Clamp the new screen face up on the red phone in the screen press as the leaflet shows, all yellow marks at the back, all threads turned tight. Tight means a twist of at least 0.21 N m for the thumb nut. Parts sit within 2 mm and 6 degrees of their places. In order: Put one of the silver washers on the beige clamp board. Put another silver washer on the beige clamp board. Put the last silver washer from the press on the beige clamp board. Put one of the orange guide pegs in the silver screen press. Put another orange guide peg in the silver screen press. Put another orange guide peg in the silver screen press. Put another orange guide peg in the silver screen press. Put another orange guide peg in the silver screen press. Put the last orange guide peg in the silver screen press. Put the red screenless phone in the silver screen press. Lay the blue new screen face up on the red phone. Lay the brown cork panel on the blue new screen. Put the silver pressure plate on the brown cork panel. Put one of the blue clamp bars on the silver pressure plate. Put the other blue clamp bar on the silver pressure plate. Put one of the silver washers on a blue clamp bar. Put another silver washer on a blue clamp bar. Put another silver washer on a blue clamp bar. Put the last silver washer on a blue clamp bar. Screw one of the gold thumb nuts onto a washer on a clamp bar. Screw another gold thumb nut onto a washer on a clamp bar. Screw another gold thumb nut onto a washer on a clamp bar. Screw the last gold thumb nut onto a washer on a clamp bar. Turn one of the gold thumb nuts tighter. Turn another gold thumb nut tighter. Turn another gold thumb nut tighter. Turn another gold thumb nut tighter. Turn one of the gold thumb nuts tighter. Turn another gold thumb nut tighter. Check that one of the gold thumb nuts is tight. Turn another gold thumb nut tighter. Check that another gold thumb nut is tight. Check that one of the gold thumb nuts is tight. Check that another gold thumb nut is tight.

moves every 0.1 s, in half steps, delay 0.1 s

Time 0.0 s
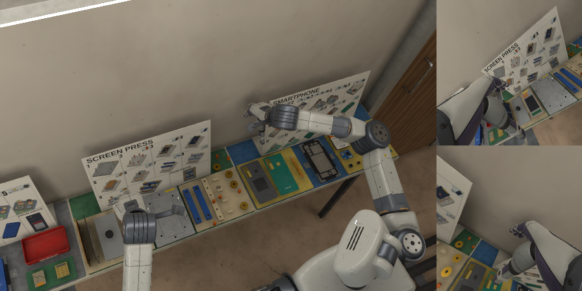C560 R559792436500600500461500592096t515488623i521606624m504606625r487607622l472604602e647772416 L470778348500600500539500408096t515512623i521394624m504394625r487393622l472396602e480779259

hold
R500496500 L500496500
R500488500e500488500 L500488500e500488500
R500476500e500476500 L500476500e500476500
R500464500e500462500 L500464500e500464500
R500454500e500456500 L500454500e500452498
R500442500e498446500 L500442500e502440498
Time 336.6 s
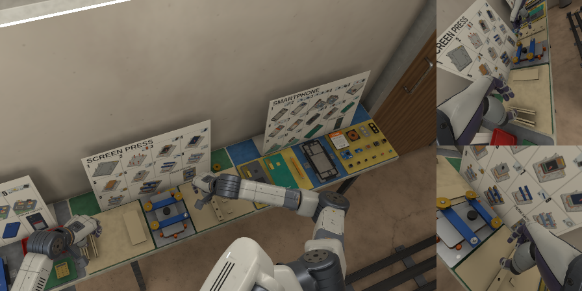C560 R520836393500600493440506580023t515520624i515573625m506543574r490541566l478539559e618790360 L429825346500600500447500415026t515474624i524432625m507433625r490459566l479461559e401776246

R581522574505532509500
R572522582505532509500e535484485
R542524594503524507500
R510524601
R484520589
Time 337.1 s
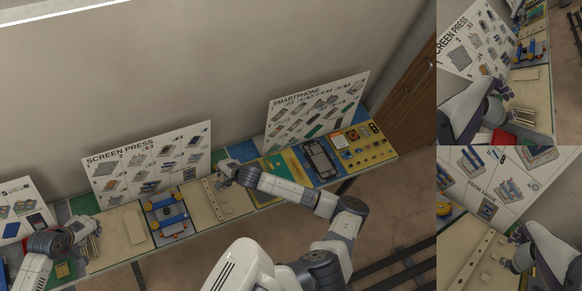C560 R535842414492600496461500592024t515520624i515573625m506543574r490541566l478539559e623788358 L429824346500600500447500415026t515474624i524432625m507433625r490459566l479461559e401775246

R476514571
R479508545
R487504528
R494502515
R496502510
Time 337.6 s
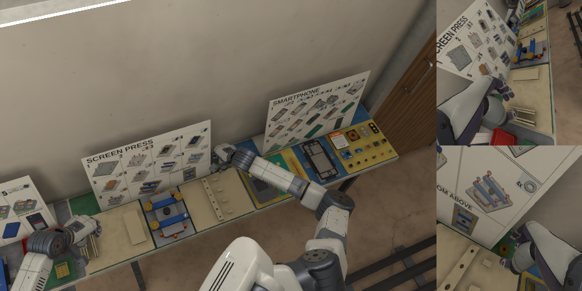C560 R531845427492600496461500592024t515520624i515573625m506543574r490541566l478539559e615789362 L429825346500600500447500415026t515474624i524432625m507433625r490459566l479461559e401775247

hold
hold
hold
hold
hold
R500500500
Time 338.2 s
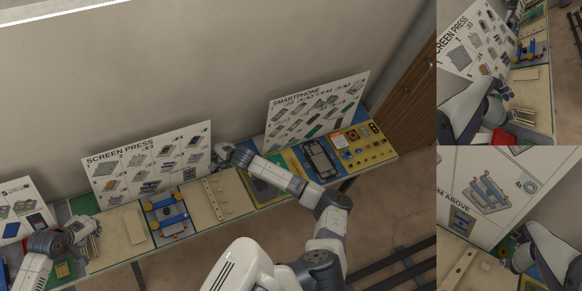C560 R531845428492600497461500592024t515520624i515573625m506543574r490541566l478540559e615789362 L429825346500600500447500415026t515474624i524432625m507433625r490459566l479461559e401775246

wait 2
R500502500
R498506500
R498512498
R498514498
R500514498
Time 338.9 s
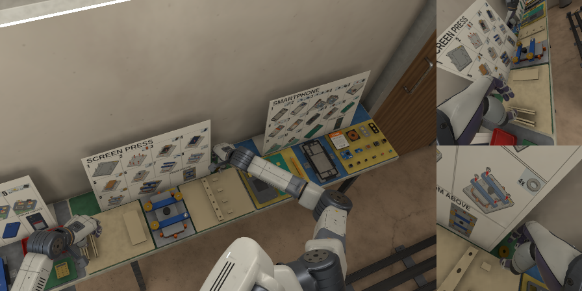C560 R531847427492600496461500592024t515520624i515573625m506543574r490541566l478539559e614790362 L429825346500600500447500415026t515474624i524432625m507433625r490459566l479461559e401775246

R500510500
R500510500
R500508502
R500508500
R500508500
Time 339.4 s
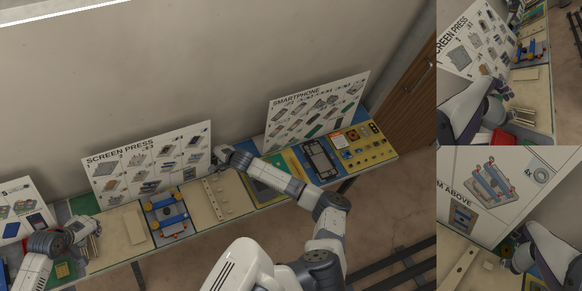C560 R531849428492600497461500592024t515520624i515573625m506543574r490541566l478540559e614791361 L429825346500600500447500415026t515474624i524432625m507433625r490459566l479461559e401775246

R500508500
R500500500
hold
hold
hold
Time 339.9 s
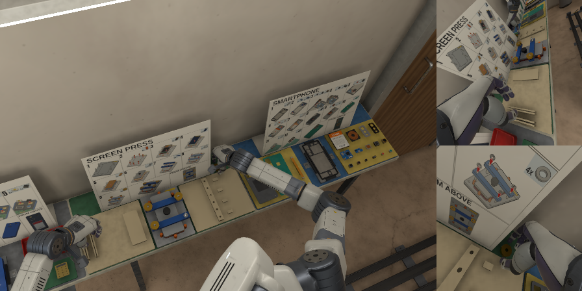C560 R531849428492600496461500592024t515520624i515573625m506543574r490541566l478540559e614791361 L429825346500600500447500415026t515474624i524432625m507433625r490459566l479461559e401775246

hold
hold
R500502500
R500504500
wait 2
Rt500506500i500495500
hold
Ri500494500
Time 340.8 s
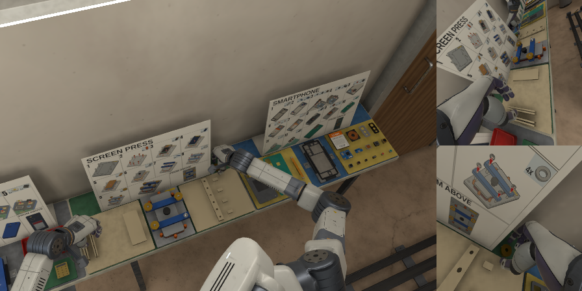C560 R531849427492600496461500592022t515520625i515571626m506543574r490541566l478539559e614791361 L429825346500600500447500415026t515474624i524432625m507433625r490459566l479461559e401775247

Rt501506500i500494500
Rt500506500i500494500
R500506502t500507500i500494500
Rt500508500
Rt501506499
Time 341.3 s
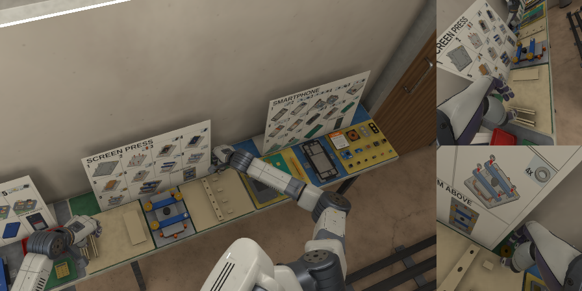C560 R531849427492600496461500592017t514522625i515564626m506543574r490541566l478539559e614791361 L429825346500600500447500415026t515474624i524432625m507433625r490459566l479461559e401775246

Rt501511497i501493497m500500499r500500499l501500499
Rt501515496i502488496m500500497r500500497l501500497
Rt501516496i502488496
Rm500500497r500500497l501500497
Ri501490497m500500497r500500497l500500498
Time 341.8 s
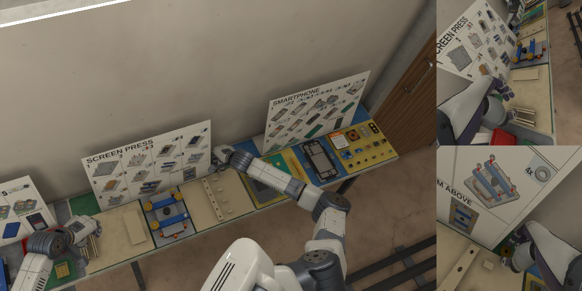C560 R531849427492600496461500592015t515523625i515562625m506544572r490541563l479540557e614791361 L429825346500600500447500415026t515474624i524432625m507433625r490459566l479461559e401775246

Rm500500497l500500498
Rm500500497r500500497l500500498
R500504502
R500502500m500500497r500501497l500501498
R500498500500502500500
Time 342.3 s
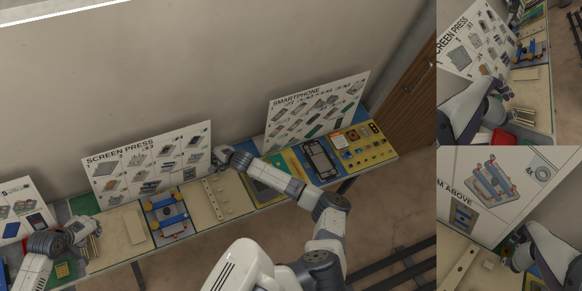C560 R531849427492600496461500592015t515523625i515562625m507544567r490541559l479540553e614791361 L429825346500600500447500415026t515474624i524432625m507433625r490459566l479461559e401775246

R500494500m500500497r500501498l500501498
R500492500500500500500
R500490500
R500490500i502488497m500501498r500501499l500501499
R500488500
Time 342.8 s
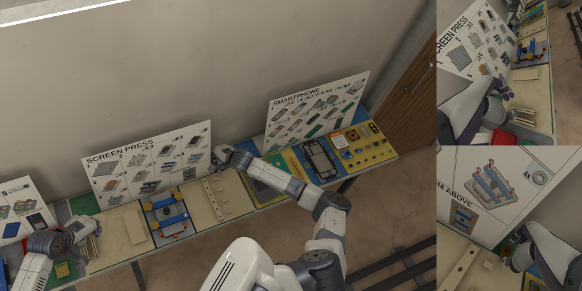C560 R531848427492600496461500592014t515524624i515563625m507544564r490542556l478541551e614791361 L429825346500600500447500415026t515474624i524432625m507433625r490459566l479461559e401775246

R500488502
R500490502
hold
hold
hold
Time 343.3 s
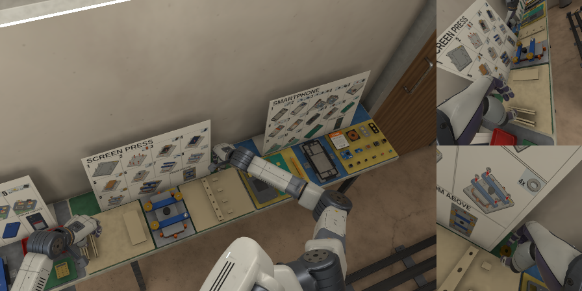C560 R531846427492600496461500592015t515525624i515563626m507545563r490542556l478542551e614790362 L429825346500600500447500415026t515474624i524432625m507433625r490459566l479461559e401775246

hold
R500496500
R503492494
R510488473
R521486445
R526480417
R522478402500496500500
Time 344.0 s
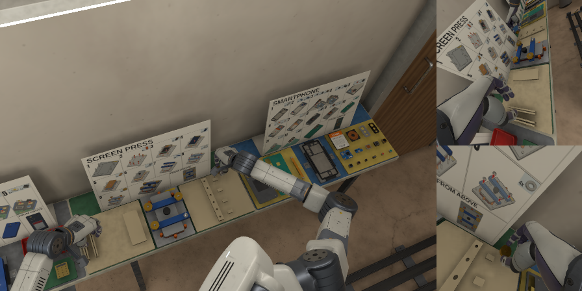C560 R534843419492600496461500592015t515525624i515563626m507545563r490542556l478542551e621789358 L429825346500600500447500415026t515474624i524432625m507433625r490459566l479461559e401775246

R494476400500480500500
R463476405498462500500
R434476417498452500500e492492513
R421478423498450500500e474496522
R417478426500450500500
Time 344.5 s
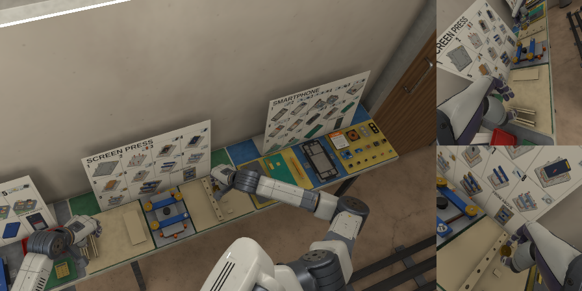C560 R525837396494600494437500578014t515525624i515563626m507545563r490542556l478542551e624788357 L429825346500600500447500415026t515474624i524432625m507433625r490459566l479461559e401775246

R417478426500450500500
R417476426500448500500
R419476426500450500500
R433482439500458502500
R449488453498468502500
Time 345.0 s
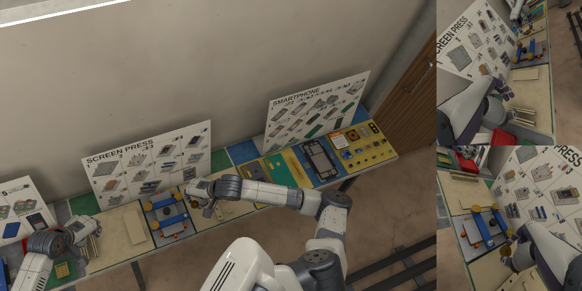C560 R506832379496600493411500546014t515525624i515563626m507545563r490542556l478542551e612789363 L429825346500600500447500415026t515474624i524432625m507433625r490459566l479461559e401775246

R468496473498480500500
R484504485500490500500
R493508493
R498508498
R500504500
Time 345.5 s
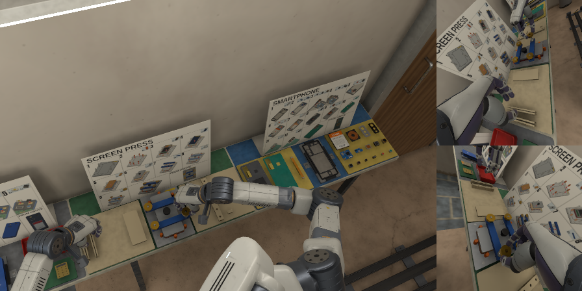C560 R502833375497600492407500538014t515525624i515563626m507545563r490542556l478542551e609790364 L429825346500600500447500415026t515474624i524432625m507433625r490459566l479461559e401775247

hold
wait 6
R500502500
R502504500
R502508500
R500512500
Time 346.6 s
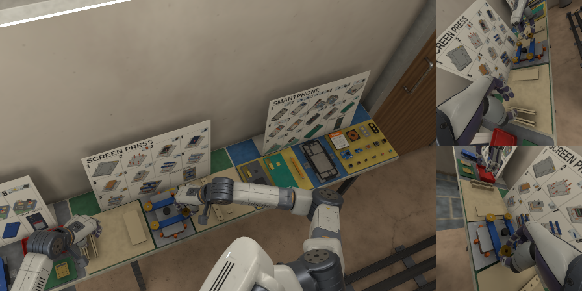C560 R502833375497600492407500538014t515525624i515563626m507545563r490542556l478542551e609791364 L429825346500600500447500415026t515474624i524432625m507433625r490459566l479461559e401775246

R500514500
R500514500
R500512500
R500510500
R500506500
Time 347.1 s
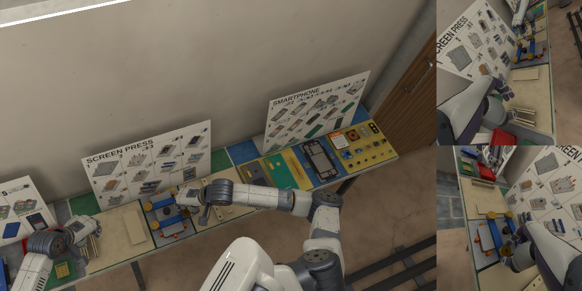C560 R502836375497600492407500538014t515525624i515563626m507545563r490542556l478542551e609792363 L429825346500600500447500415026t515474624i524432625m507433625r490459566l479461559e401775246

hold
hold
R502506498499498496500t500507499i501492498
R505506497499498492500t500501500i500499500
R507506497498498486500t500498500i500502500
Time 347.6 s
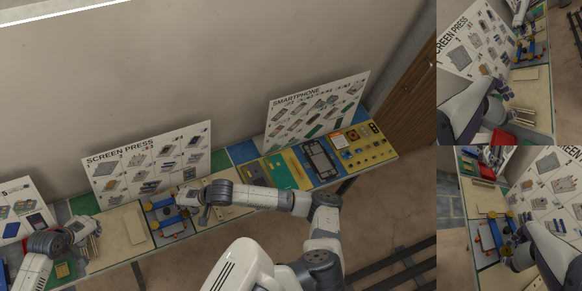C560 R502837375498600492407501537015t515525625i515564626m507545563r490542556l478542551e608792363 L429825346500600500447500415026t515474624i524432625m507433625r490459566l479461559e401775246

R507502495499500482500t500496500i500503500
R507498497500500478500t500492500i500508499m500500502r500499502l500499501
R507496497500498476500t500493500i500510499m500499506r500497503
R507496497500498478500t500496500i500509499m500498507r500499506l501498505
R506496499501498484500i500506499m500499507r500499504l501499504
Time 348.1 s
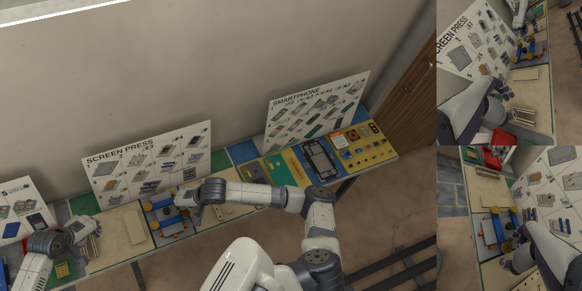C560 R505836374516598492408518536029t515517624i515578625m507543568r490540559l478540553e602790367 L429825346500600500447500415026t515474624i524432625m507433625r490459566l479461559e401775247

R517498509499500492500i500500499m500500505r500500503l501499506
R527498519i500497500m500501504r500500502
R541500511i500496501r500500502l500499503
R544500493i500495501r500500502
R533502469i501494500r500500502l500500501e534494493
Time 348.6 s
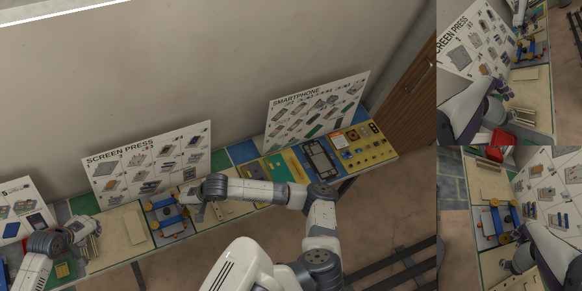C560 R511836376519598492409521536030t515517624i514580626m507544574r490540564l479539559e607788367 L429825346500600500447500415026t515474624i524432625m507433625r490459566l479461559e401775246

R515500456i501494500
R490500452i502494500r500500502
R468502458
R453502480
R453504505i501506500
